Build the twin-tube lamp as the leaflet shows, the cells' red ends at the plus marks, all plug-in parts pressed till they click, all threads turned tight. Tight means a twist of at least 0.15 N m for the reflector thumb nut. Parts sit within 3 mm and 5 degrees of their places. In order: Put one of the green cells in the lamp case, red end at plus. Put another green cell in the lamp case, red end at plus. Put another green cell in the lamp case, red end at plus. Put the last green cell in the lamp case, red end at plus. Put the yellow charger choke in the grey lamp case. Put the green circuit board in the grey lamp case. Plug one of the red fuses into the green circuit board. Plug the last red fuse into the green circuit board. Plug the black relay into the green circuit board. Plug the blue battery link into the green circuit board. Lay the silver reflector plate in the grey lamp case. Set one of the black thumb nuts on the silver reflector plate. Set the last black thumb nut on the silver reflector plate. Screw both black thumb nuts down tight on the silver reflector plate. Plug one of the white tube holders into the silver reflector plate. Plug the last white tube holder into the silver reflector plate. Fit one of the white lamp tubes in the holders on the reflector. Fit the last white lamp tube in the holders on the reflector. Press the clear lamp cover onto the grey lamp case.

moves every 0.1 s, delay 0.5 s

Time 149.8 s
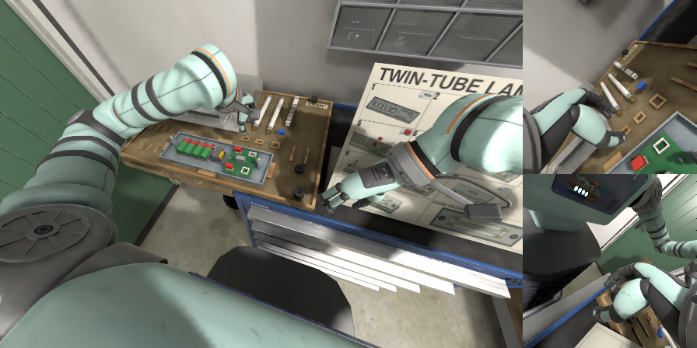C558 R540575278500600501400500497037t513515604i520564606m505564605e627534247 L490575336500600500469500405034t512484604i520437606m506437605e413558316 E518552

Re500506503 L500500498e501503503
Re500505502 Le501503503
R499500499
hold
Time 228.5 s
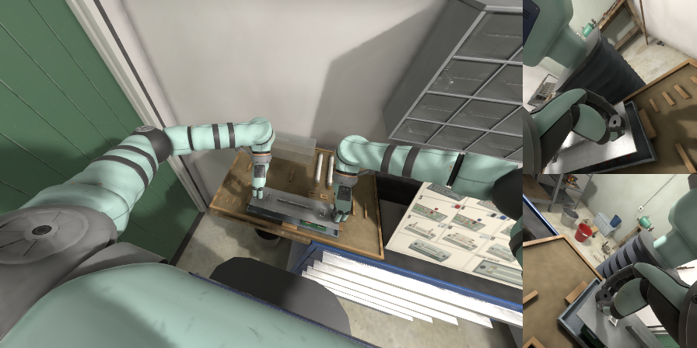C553 R561625305501600500458500409016t512525604i520554605m505553605e609553275 L500625325501600500518500598017t514476604i520446605m504448605e439569325 E518552

R500499498501552501500 L499498499501550500500e518477504
R500499498501552500500 L499498499501550500500e512484502
R499498498501539501500 L499498499501538500500t498486495i499509497
R499498498500518502500 L500498499500518500500
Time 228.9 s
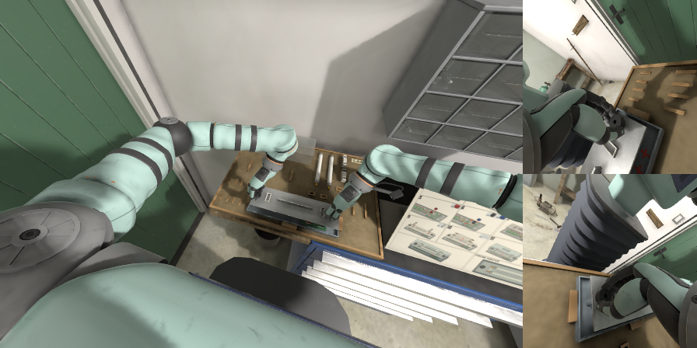C553 R561625305501600499406501467016t512525604i520554605m505553605e621553262 L499625325501600499581500559016t514475604i520445605m504448605e451563327 E518552

hold
hold
hold
hold
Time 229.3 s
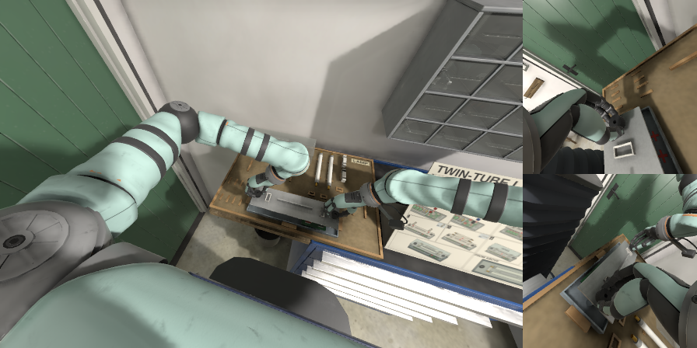C552 R561626306500600500407500537016t512525604i520555605m505554605e627545254 L499625325500600500600500494017t514475604i520445605m504447605e456557329 E518552

Rt504515495i498490497m500494498
hold
Rt503511497i499493498m500495499 Lt499490497i499507498m500506498
Rt501504499i500498499m500498499 Lt500497499i500502499m500502499
